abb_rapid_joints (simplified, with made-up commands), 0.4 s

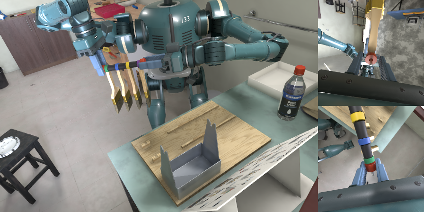R joints 139 54 -113 100 -57 96 -33, 417 -254 1115, 5 13 -99, 98 -21 2, 23. L joints 83 24 -71 89 -33 45 -67, 448 -109 1135, -21 -97 -11, 97 -22 12, 40. Torso joints 327. Base. Camera 1069 -49 1433, -79 -5 -61, 4 99 -13
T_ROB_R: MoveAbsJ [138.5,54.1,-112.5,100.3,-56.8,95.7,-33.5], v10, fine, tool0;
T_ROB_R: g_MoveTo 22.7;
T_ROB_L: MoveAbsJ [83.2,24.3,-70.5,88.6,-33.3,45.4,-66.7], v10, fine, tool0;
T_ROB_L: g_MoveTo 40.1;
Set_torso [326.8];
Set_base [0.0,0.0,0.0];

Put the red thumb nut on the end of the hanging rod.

T_ROB_R: MoveAbsJ [137.9,54.5,-111.7,100.6,-57.1,95.8,-33.2], v10, fine, tool0;
T_ROB_R: g_MoveTo 0.0;
T_ROB_L: MoveAbsJ [90.8,26.2,-81.7,88.7,-18.4,42.0,-27.8], v150, fine, tool0;
Set_torso [328.7];
Set_base [-0.1,-0.1,0.0];
